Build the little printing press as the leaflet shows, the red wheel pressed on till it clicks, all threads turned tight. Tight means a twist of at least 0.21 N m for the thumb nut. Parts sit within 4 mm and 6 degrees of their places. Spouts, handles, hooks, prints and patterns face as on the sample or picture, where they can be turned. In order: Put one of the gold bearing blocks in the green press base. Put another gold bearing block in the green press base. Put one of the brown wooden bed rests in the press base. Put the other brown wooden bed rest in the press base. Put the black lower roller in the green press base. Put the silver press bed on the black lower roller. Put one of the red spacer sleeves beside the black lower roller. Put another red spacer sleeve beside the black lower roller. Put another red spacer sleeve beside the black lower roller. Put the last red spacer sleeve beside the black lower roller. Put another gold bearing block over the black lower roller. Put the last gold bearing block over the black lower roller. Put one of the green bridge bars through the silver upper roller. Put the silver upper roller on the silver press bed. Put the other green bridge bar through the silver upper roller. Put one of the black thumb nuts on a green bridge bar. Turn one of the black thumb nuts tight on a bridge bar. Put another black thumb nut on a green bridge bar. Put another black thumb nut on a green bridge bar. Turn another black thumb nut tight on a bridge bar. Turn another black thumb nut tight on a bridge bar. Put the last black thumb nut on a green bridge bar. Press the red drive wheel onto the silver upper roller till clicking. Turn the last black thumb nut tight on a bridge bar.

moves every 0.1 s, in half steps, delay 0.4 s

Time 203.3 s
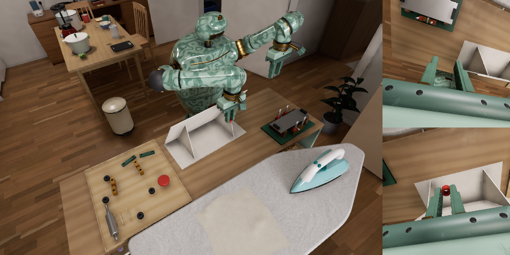C546 R539664420500600500414500448016e468619435 L594643467500600499418499443032e624607530

B500546501
B500538501
B500531500
B500521500
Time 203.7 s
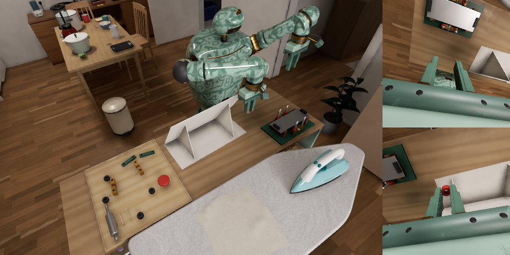C546 R562664434500600500415500448016e491619448 L617643480500600499418499443032e647607543

B500512500
hold
B500501500
B500501500
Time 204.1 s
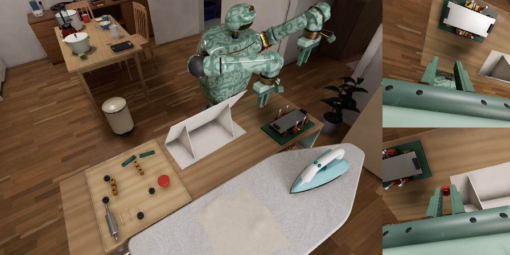C546 R577664442500600500415500448016e506619456 L632643488499600499418499443032e662607551

B500503500
B500504500
B500505500
B500505500
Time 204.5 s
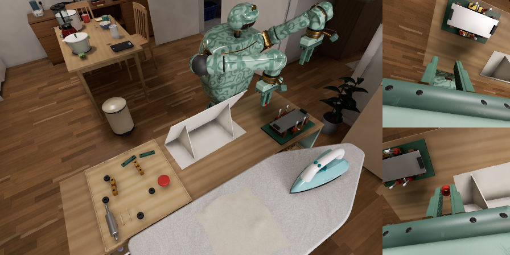C546 R579664443500600500415500448016e508619458 L634643489500600499418499443032e664607553

B499506500
B499507500
B500508500
B500508500
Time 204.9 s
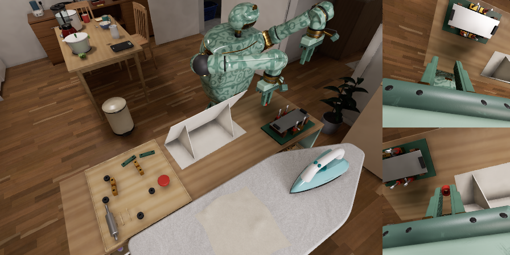C546 R581664444500600500415500448016e510619458 L635643490500600500418499443032e666607554

B500509500
B500510500
B500510500
B500510500
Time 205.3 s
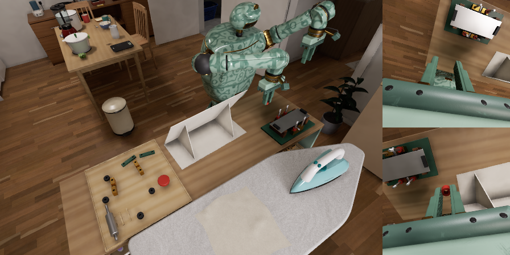C546 R583664446500600500415500448016e512619460 L638642492500600499418499443032e668607555

B500510500
B500511500
B500511500
B500511500
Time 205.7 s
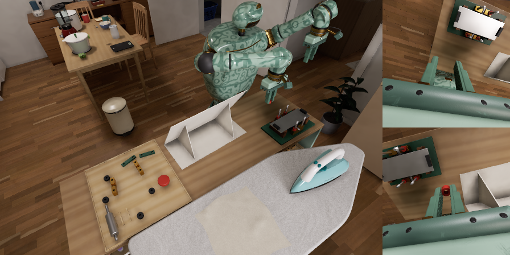C546 R587664448500600500415500448016e515619462 L641643494500600499418499443032e672607557

B500511500
B500511500
B500511500
B500511501
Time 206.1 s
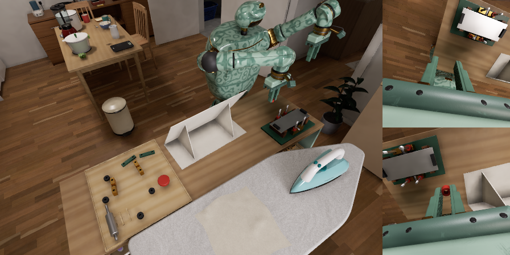C546 R591664450500600500415500448016e519619464 L645643496500600499418499443032e676607560

B500510500
B500509500
B500509500
B500508500
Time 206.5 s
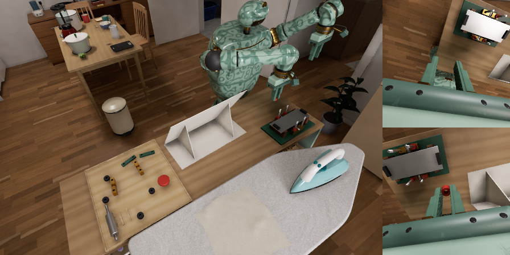C546 R595664452500600500415501448016e524619466 L649643498500600500418500443032e680607562

B500508500
B500507500
B500506500
B500505500
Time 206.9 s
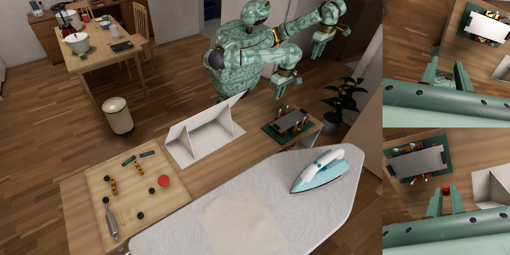C546 R598664454500600500415501448016e527619468 L653643500500600500418500443032e683607564

B500505500
B500504500
B500503500
hold
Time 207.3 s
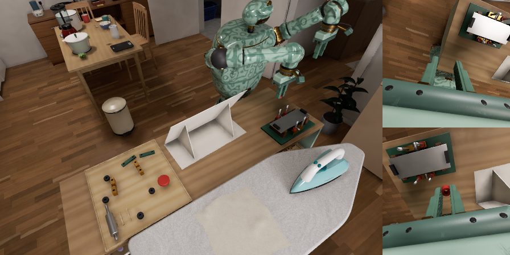C546 R601664456500600500415500448016e530619470 L656643502500600499418499443032e686607565

hold
hold
hold
hold
